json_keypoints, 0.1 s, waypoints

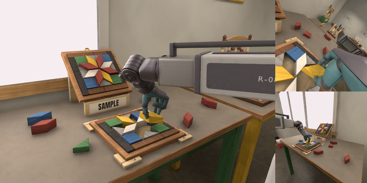R 576 194 931, 3 -2 -100, 30 -95 2, 33, tips 15 19 122, 24 67 123, 7 68 123, -8 29 64, -17 31 57. Base. Camera -59 554 1281, 86 -39 -34, -40 -91 5
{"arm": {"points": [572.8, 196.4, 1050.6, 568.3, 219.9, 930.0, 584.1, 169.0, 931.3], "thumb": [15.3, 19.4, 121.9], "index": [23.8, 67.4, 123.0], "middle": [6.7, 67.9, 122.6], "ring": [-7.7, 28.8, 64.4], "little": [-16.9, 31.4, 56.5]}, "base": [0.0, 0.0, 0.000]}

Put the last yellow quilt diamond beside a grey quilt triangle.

{"arm": {"points": [561.1, 214.3, 1044.5, 559.5, 232.4, 924.3, 566.8, 194.0, 924.8], "thumb": [16.2, 33.8, 118.9], "index": [22.8, 59.2, 122.0], "middle": [6.3, 61.3, 120.5], "ring": [-7.9, 29.0, 63.5], "little": [-16.4, 31.5, 57.2]}, "base": [0.0, -0.1, 0.000]}
